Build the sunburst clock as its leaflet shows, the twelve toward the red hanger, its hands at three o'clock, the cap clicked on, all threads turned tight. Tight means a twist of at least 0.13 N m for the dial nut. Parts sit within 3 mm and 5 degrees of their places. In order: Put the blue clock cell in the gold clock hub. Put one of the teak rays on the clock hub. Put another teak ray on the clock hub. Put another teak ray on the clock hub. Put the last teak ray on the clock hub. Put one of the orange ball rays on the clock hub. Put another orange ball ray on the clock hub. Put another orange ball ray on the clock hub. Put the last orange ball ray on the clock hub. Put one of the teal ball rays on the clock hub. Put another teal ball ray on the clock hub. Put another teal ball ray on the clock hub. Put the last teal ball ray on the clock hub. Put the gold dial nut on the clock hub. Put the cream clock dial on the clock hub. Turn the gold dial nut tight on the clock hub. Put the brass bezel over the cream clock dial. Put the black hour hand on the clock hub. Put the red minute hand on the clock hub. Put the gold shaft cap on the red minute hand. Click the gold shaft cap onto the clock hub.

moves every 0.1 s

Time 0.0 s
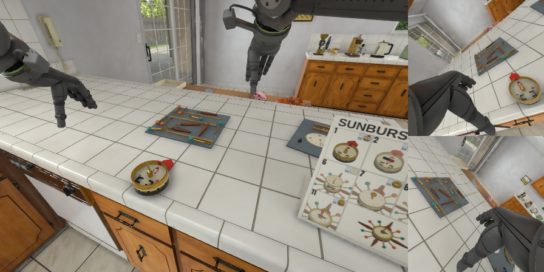C533 R526531359500600500512500599081t513490603i518589604m503590605r489590602l476588586e568499274 L422545343500600500488500401081t513510603i518411604m503410605r489410602l476412586e382519256 E508533

R501499498 L501499498
E491500
E468499
L501499499 E435498
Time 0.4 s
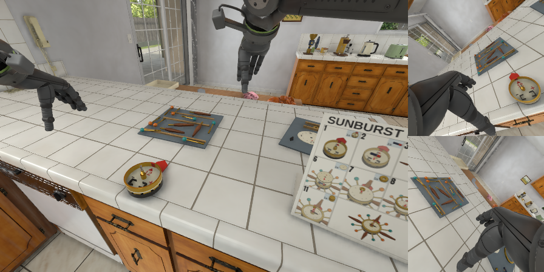C533 R517531360500600500505500600081t513490603i518589604m503590605r489590602l476588586e564499279 L414545337500600500495500400081t513510603i518411604m503410605r489410602l476412586e381519248 E504533

E402497
E377496
E364495
E366496
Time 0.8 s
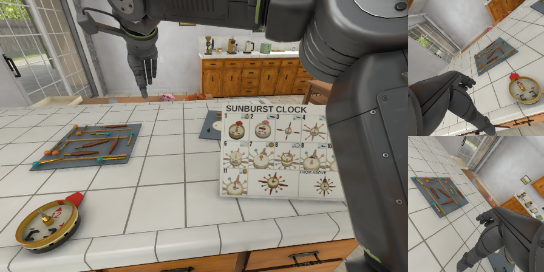C532 R449532352500600500455500589081t513490603i518589604m503590605r489590602l476588586e531499305 L371545281500600500545500411081t513510603i518411604m503410605r489410602l476412586e387519187 E474532

E381496
E409497
E445498
hold
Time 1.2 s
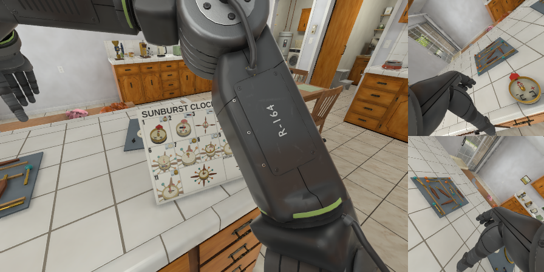C531 R408532325500600500425500567081t513490603i518589604m503590605r489590602l476588586e501500312 L361546231500600500575500434081t513510603i518411604m503410605r489410602l476412586e411519149 E452532

hold
hold
hold
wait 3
B498496501
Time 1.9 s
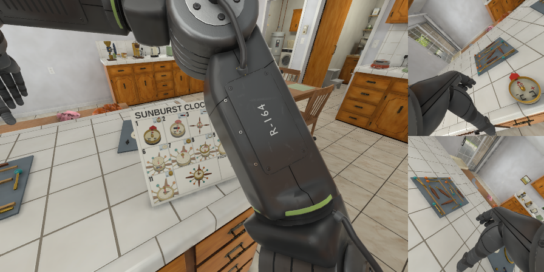C531 R406532324500600500424500565081t513490603i518589604m503590605r489590602l476588586e499500312 L361546228500600500576500435081t513510603i518411604m503410605r489410602l476412586e412519148 E451531

B495489502
B491480503
B487472505
B484465506
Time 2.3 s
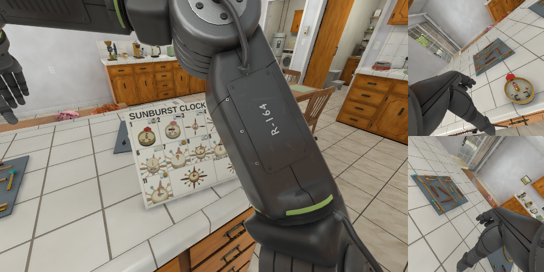C531 R407532324500600500424500565081t513490603i518589604m503590605r489590602l476588586e501499313 L362546229501600500576500435081t513510603i518411604m503410605r489410602l476412586e414519148 E451531

B481459507
R501500500 B479452508
B477447509
B475443510
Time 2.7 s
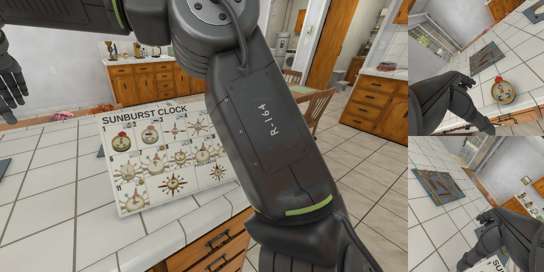C531 R406532324500600500424500565081t513490603i518589604m503590605r489590602l476588586e500500313 L361546229500600500576500435081t513510603i518411604m503410605r489410602l476412586e413519148 E451531

B473440510
B472437511
B471436511
B471436511
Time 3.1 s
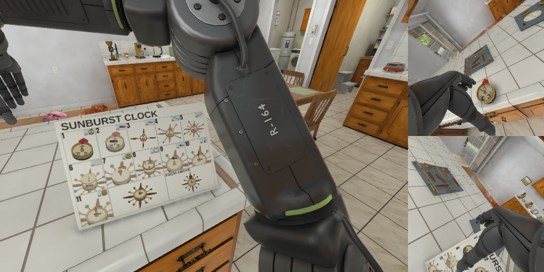C531 R406532324500600500424500565081t513490603i518589604m503590605r489590602l476588586e499500312 L361546228500600500576500435081t513510603i518411604m503410605r489410602l476412586e412519148 E451531

B472438510
B473440510
B474443510
B476447510
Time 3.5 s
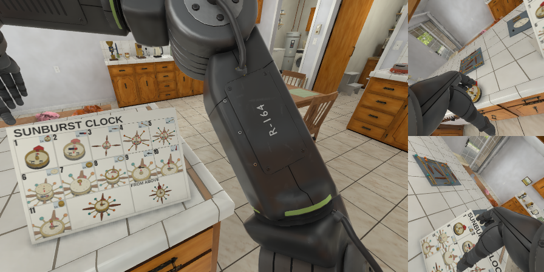C531 R406532324500600500424500565081t513490603i518589604m503590605r489590602l476588586e499500312 L361546228500600500576500435081t513510603i518411604m503410605r489410602l476412586e412519148 E451531

B479452508
B481457507
B484464506
B487472505
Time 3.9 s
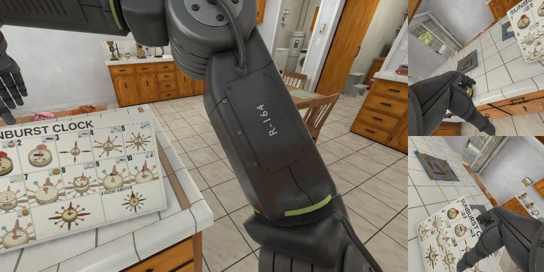C532 R405532324500600500424500565081t513490603i518589604m503590605r489590602l476588586e498500312 L361545228500600500576500435081t513510603i518411604m503410605r489410602l476412586e411519147 E451531

B491480504
B494487502
B497494502
B497494507
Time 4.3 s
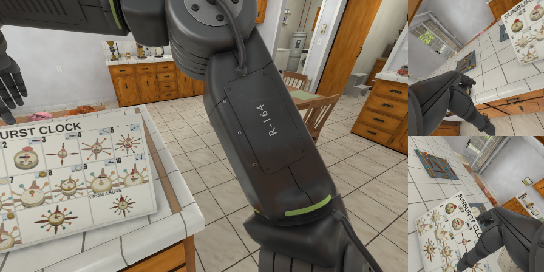C531 R405532324500600500424500565081t513490603i518589604m503590605r489590602l476588586e498500312 L361545228500600500576500435081t513510603i518411604m503410605r489410602l476412586e411519148 E451531

B494486518
B488475530
B484466541
B481457550
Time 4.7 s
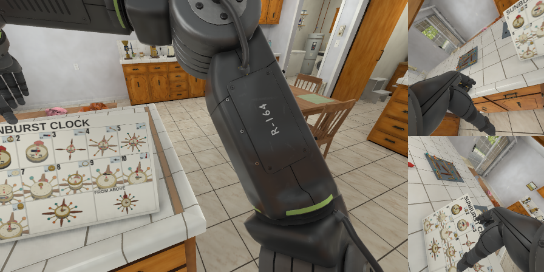C531 R407532324501600500424500565081t513490603i518589604m503590605r489590602l476588586e503499314 L362546229501600500576499435081t513510603i518411604m503410605r489410602l476412586e418519147 E451531

B478450559
B476445565
B475441570
B474439572
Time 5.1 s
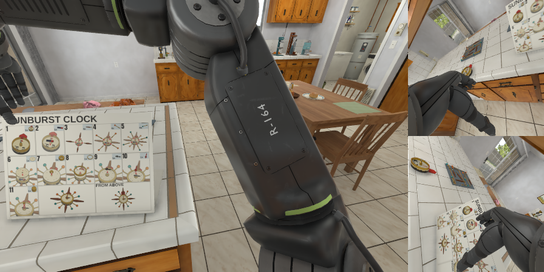C531 R406532324500600500424500565081t513490603i518589604m503590605r489590602l476588586e500500313 L361546229500600500576500435081t513510603i518411604m503410605r489410602l476412586e412519148 E451531

B474439573
B475441571
B476444566
B478449560
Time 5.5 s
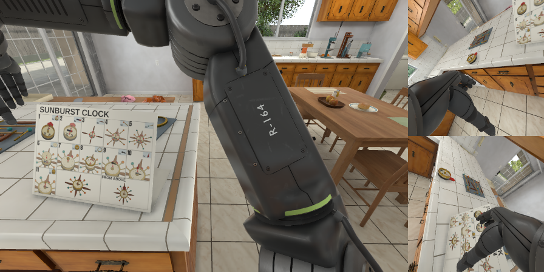C531 R405532324500600500424500565081t513490603i518589604m503590605r489590602l476588586e498500312 L361545229500600500576500435081t513510603i518411604m503410605r489410602l476412586e411519148 E451531

B480456553
B483464544
B487473533
B492482521
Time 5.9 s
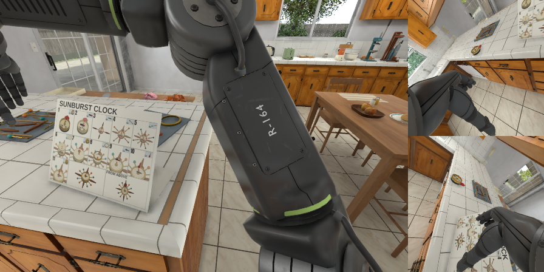C531 R405532324500600500424500565081t513490603i518589604m503590605r489590602l476588586e498500312 L361545228500600500576500435081t513510603i518411604m503410605r489410602l476412586e411519148 E451531

B497491510
B499491510
B498480523
B496465541
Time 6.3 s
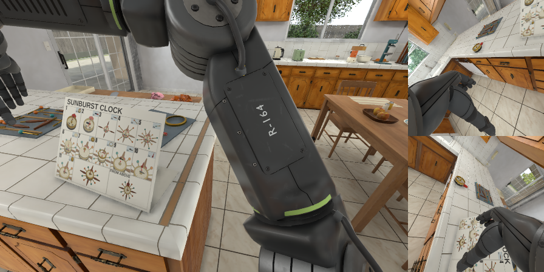C531 R406532324501600500424501565081t513490603i518589604m503590605r489590602l476588586e501500313 L361547229501600500576499435081t513510603i518411604m503410605r489410602l476412586e414519149 E451531

B496453555
B496446562
B496444563
B496450557
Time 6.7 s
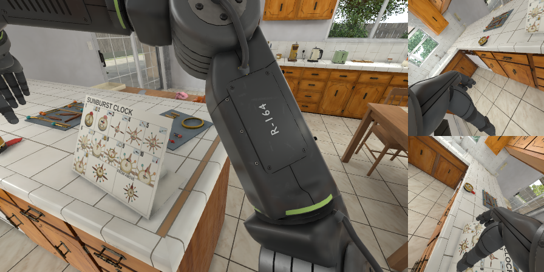C531 R406531324500600500424500565081t513490603i518589604m503590605r489590602l476588586e498500312 L361545229500600500576500435081t513510603i518411604m503410605r489410602l476412586e411519148 E451531

B497460546
B498475530
B499490512
hold
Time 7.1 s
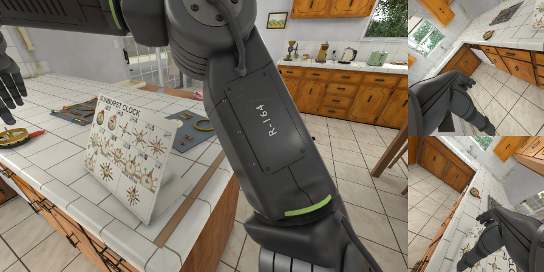C532 R405532324500600500424500565081t513490603i518589604m503590605r489590602l476588586e498500311 L361545228500600500576500435081t513510603i518411604m503410605r489410602l476412586e411519147 E451531

hold
hold
hold
hold
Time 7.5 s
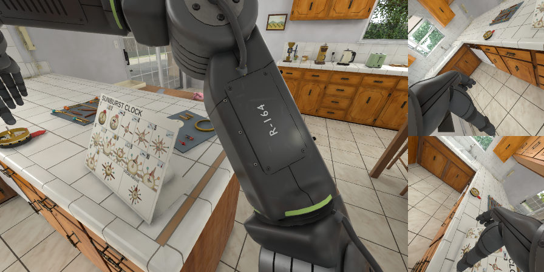C531 R406532324500600500424500565081t513490603i518589604m503590605r489590602l476588586e499500312 L361546228500600500576500435081t513510603i518411604m503410605r489410602l476412586e412519148 E451531

hold
hold
hold
Rm500499500
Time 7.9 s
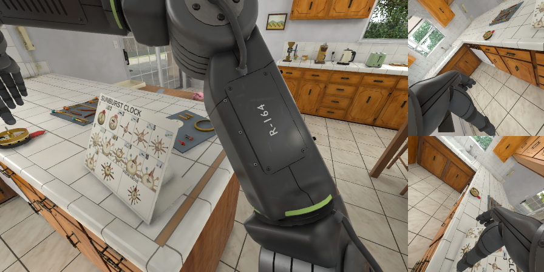C531 R406532324500600500424500565081t513490603i518589604m503590605r489590602l476588586e499500312 L361546228500600500576500435081t513510603i518411604m503410605r489410602l476412586e412519148 E451531

Ri498500500m500484499r500491501l500498501
Ri496500500m500463488r500464495l502480506
Ri496500500m501452468r502446473l505455497
Ri497500500m502463463r502455456l506448474 L502499500
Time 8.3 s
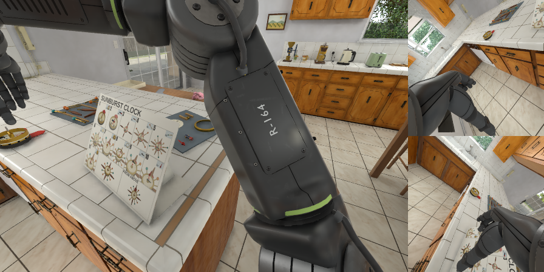C531 R406532324500600500424500565069t513490603i514589604m504554594r489556597l478568591e499500312 L361546228500600500576500435081t513510603i518411604m503410605r489410602l476412586e412519148 E451531

Rm502482472l504465460
hold
Rm500498494l500499486
Rm500500495r500500495l500501495
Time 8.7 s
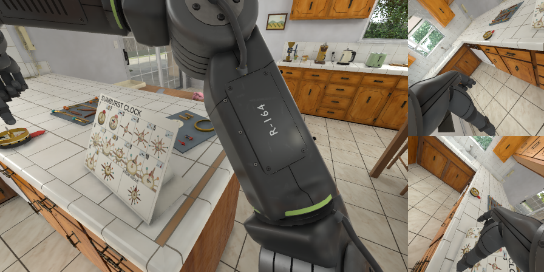C531 R406532324500600500424500565061t513489603i513589604m505536566r491533559l482532552e499500312 L361546228500600500576500435081t513510603i518411604m503410605r489410602l476412586e412519148 E451531

R505498509499502501500t500506501i500495501
R510496523498506502500t500511501i500489501
R516494542497511503500t500512501i500488501
R522492559496516504500t500513500i500487500e511507516
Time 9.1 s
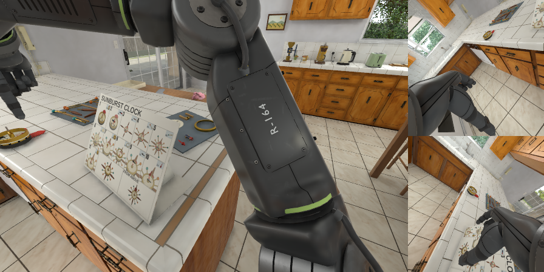C531 R408531330499600498428500569046t513499605i513579605m505537562r491533555l482533550e501500315 L361546228500600500576500435081t513510603i518411604m503410605r489410602l476412586e412519148 E451531

R527491570496519505500t500512500i500487500e512507517
R531490574496521506500t500513500i500487500e512508517
R535492574496521506500t500503500i500498500e514509518
R539493573496522507500t500512499i500490499m500500499r500501499l501500499e515510518
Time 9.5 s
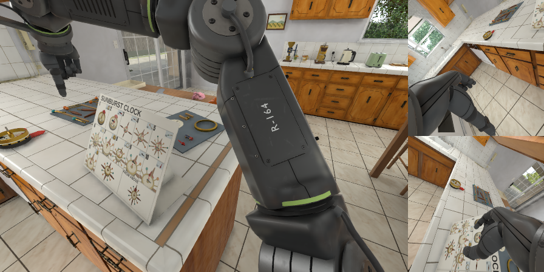C531 R416528353492599494445500583026t513512605i513565605m505537562r491533555l482533550e505503320 L361546228500600500576500435081t513510603i518411604m503410605r489410602l476412586e412519147 E451531

R544495571497522507500t500499500i500498500m500500501r500501500l501500500e518510518
R548497569498522507500t500503500i500495500e520510517
R551498567498522507500t500502500i500498500m500500501e521510517
R552499565499521507500t501518496i501483496m500500498r500500499l500500499e519511516
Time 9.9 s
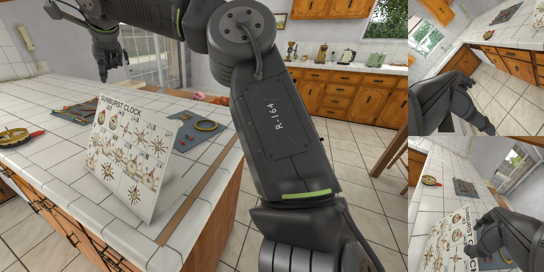C531 R428527373483598493464500593022t513514604i513562605m505536563r491534555l482533550e512506326 L361546228500600500576500435081t513510603i518411604m503410605r489410602l476412586e412519147 E451531

R553503563499522507500t500502500i500499500m500500499r500499500l500499500e520515519
R553509562499522508500t500506499i500495499
R552521557499523508500t499493502i499509502m500500501r500500501l500500501
R551535551500524508500e532527524
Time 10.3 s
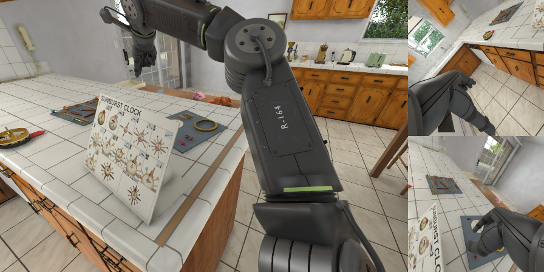C531 R445529397472596497491501600011t513522604i513555604m505536562r492533555l482532550e519511332 L361546228500600500576500435081t513510603i518411604m503410605r489410602l476412586e412519147 E451531

R547548542501524508500e538530524
R543559533502523508500t500498500e541536524
R539565526502522508500e539538521
R537569522502521508500e536540518
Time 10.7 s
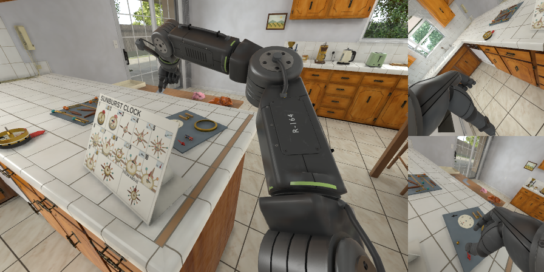C531 R459547410464593506517500598018t512518604i513561605m505536562r492534556l482533550e532522340 L361546228500600500576500435081t513510603i518411604m503410605r489410602l476412586e412519147 E451531

R535570520502521507500e531542515
R535570520503521507500e526542513
R535570519503521507500e522542511
R535570520504521507500
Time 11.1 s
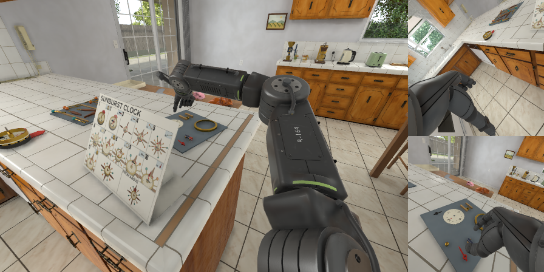C531 R469567416460590516537500593018t512518604i513561605m505536562r492534556l482533550e542536344 L361546228500600500576500435081t513510603i518411604m503410605r489410602l476412586e412519147 E451531

R535570520504521507500
R535569519504521506500e508533505
R531562517504519506500
R526551513503516504500
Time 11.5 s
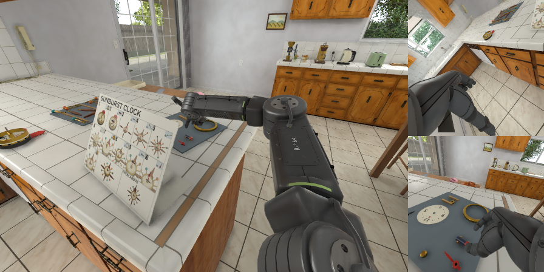C531 R481593425459586531560500580018t512518604i513561605m505536562r492534556l482533550e546547346 L361546228500600500576500435081t513510603i518411604m503410605r489410602l476412586e412519147 E451531

R518534509503511503500
R510518504
hold
hold
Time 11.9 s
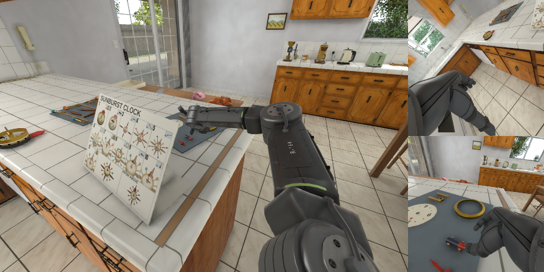C532 R485602427460584537568500574018t512518604i513561605m505536562r492534556l482533550e545550347 L361546228500600500576500435081t513510603i518411604m503410605r489410602l476412586e412519147 E451531

hold
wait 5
R501498498
hold
hold
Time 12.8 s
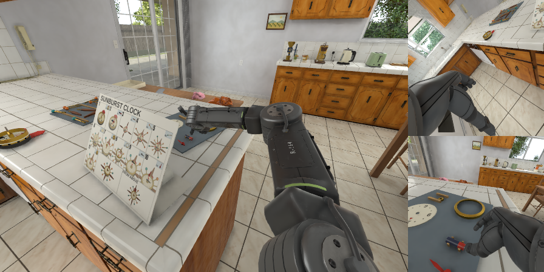C531 R486601427460584537568500574018t512518604i513561605m505536562r492534556l482533550e546550347 L361546228500600500576500435081t513510603i518411604m503410605r489410602l476412586e412519147 E451531

hold
R495508501
R489516503
R485523506e478511505
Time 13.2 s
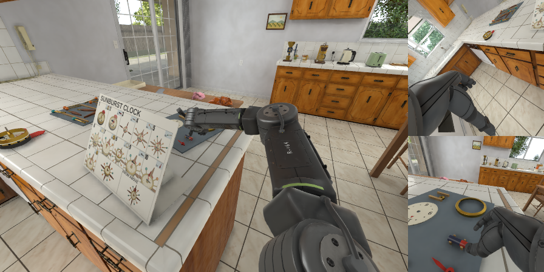C531 R483604428460584537568500574018t512518604i513561605m505536562r492534556l482533550e543551347 L361546228500600500576500435081t513510603i518411604m503410605r489410602l476412586e412519147 E451531

R484524507
R487523507
R490519507500500500500
R495512504
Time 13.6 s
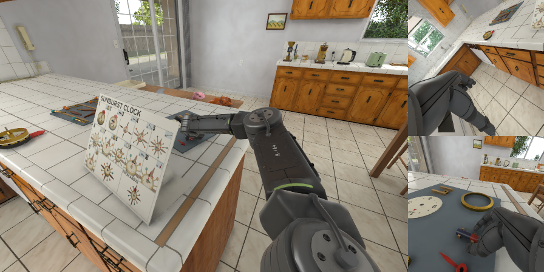C532 R479612430460584537568500574018t512518604i513561605m505536562r492534556l482533550e537554349 L361546228500600500576500435081t513510603i518411604m503410605r489410602l476412586e412519147 E451531

hold
hold
R500501500
hold
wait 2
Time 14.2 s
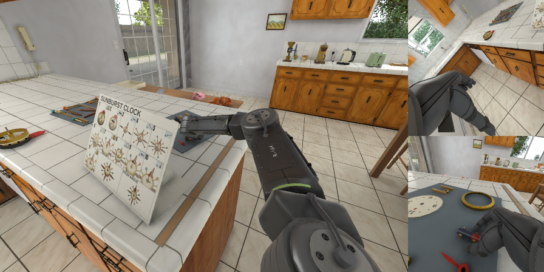C531 R479612431460584537568500574018t513518604i513561605m505536562r492534556l482533550e535555349 L361546228500600500576500435081t513510603i518411604m503410605r489410602l476412586e412519148 E451531

R504494497i500499500
R507487493
R511479490
R512475488
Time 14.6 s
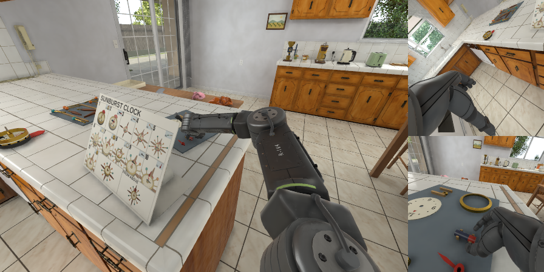C532 R481608429460584537568500574018t513518604i513560605m505536562r492534556l482533550e539554348 L361546228500600500576500435081t513510603i518411604m503410605r489410602l476412586e412519147 E451531

R512475488
R511478490
R507486493
R504492496
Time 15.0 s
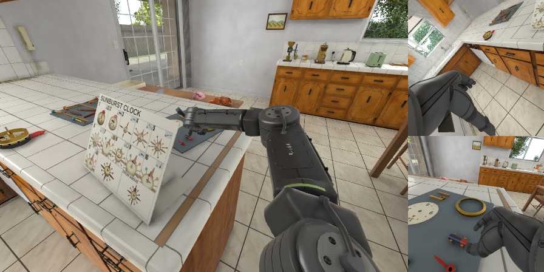C531 R484602426460584537568500574018t513518604i513560605m505536562r492534556l482533550e545552347 L361546228500600500576500435081t513510603i518411604m503410605r489410602l476412586e412519147 E451531

hold
R501498499
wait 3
R501498499
R501497498
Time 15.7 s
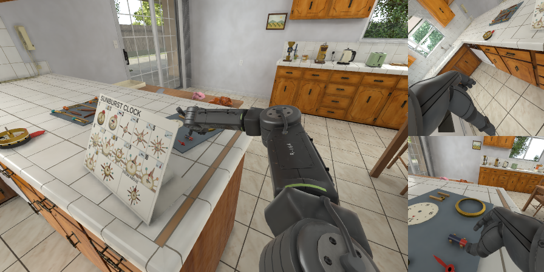C531 R484602426460584537568500574018t513518604i513560605m505536562r492534556l482533550e545552347 L361546228500600500576500435081t513510603i518411604m503410605r489410602l476412586e412519147 E451531

hold
hold
hold
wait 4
R496508503
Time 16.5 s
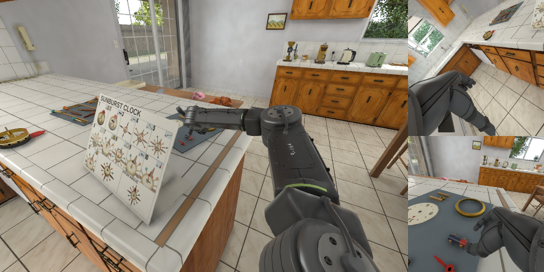C531 R484601426460584537568500574018t513518604i513560605m505536562r492534556l482533550e546552347 L361546228500600500576500435081t513510603i518411604m503410605r489410602l476412586e412519147 E451531

R492517507
R489523510
R488525511
R490522509e478506503
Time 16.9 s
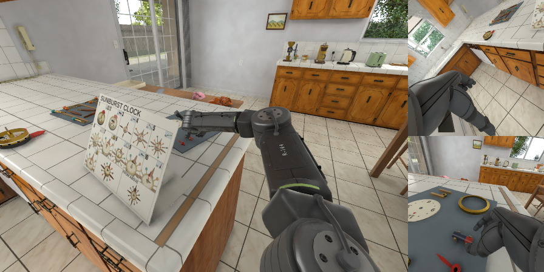C531 R481608429460584537568500574018t513518604i513560605m505536562r492534556l482533550e540554348 L361546228500600500576500435081t513510603i518411604m503410605r489410602l476412586e412519147 E451531

R492519507e480504502
R495511504e487504501
Re492503501
hold
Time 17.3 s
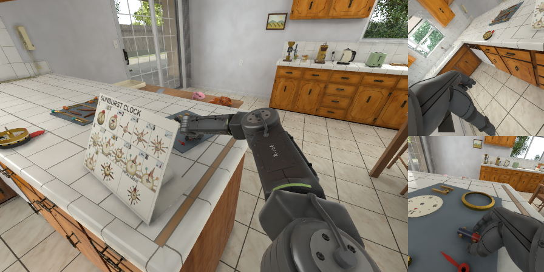C531 R479612431460584537567500574018t513518604i513560605m505536562r492534556l482533550e535555349 L361545228500600500576500435081t513510603i518411604m503410605r489410602l476412586e412519147 E451531

R500501500
hold
hold
Ri500501500
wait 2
R500501501500499500500
Rt500499501
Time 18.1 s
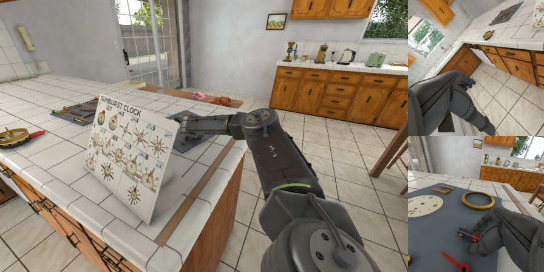C531 R478612431460584537567500574018t512518604i513561605m505536562r492534556l482533550e535555349 L361546228500600500576500435081t513510603i518411604m503410605r489410602l476412586e412519148 E451531

R500500501
hold
R500501501
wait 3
Rt501500500
hold
Rt502500500
hold
R500501500t502500499
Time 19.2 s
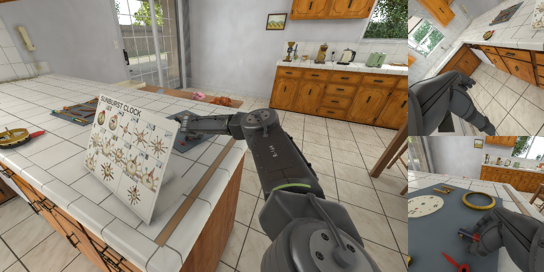C531 R478612431459584536567500574018t513518605i513561605m505536562r492534556l482533550e535555349 L361546228500600500576500435081t513510603i518411604m503410605r489410602l476412586e412519148 E451531

hold
Rt500505500i500495500
Rt499504500
hold
Rt499504500i500494500
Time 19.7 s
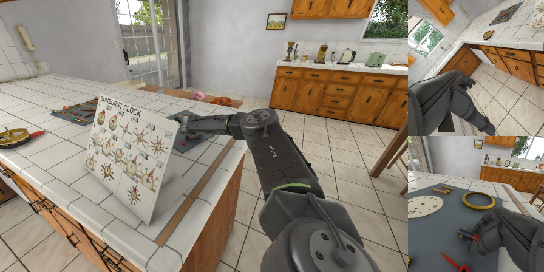C531 R478612431460584537567500574014t513522604i513560606m505536562r492534556l482533550e535555349 L361546228500600500576500435081t513510603i518411604m503410605r489410602l476412586e412519148 E451531

Ri500493499
Rt500504500
Rt500504500i500492499
Ri500495500
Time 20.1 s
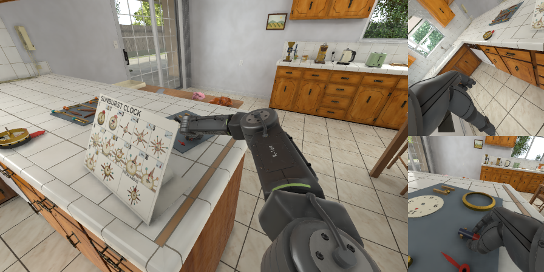C531 R478612431460584536567500574007t513525604i513553605m505536562r492534556l482533550e535555349 L361546228500600500576500435081t513510603i518411604m503410605r489410602l476412586e412519148 E451531

Rt500504500
Rt500504500i500497500
Rt500505500i500501500
Rt500506500
Rt500505499i501495499
Rt501510497i502488497m500500498r500500498l500500498
